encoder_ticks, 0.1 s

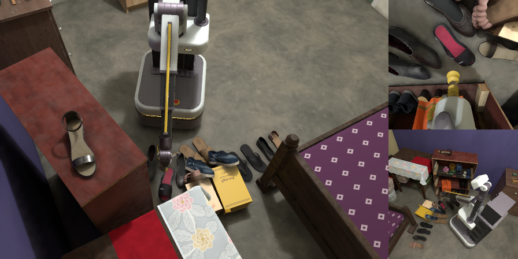R joints -3 55 178 136 0 -55 37, 697 32 221, 0 0 -100, 57 82 0, 40. Torso joints 372. Camera 1530 157 2079, -52 1 -85, -7 100 6
2016,2671,178,136,2049,1422,2474,40,372

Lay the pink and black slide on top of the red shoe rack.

2016,2672,178,135,2049,1422,2474,40,349
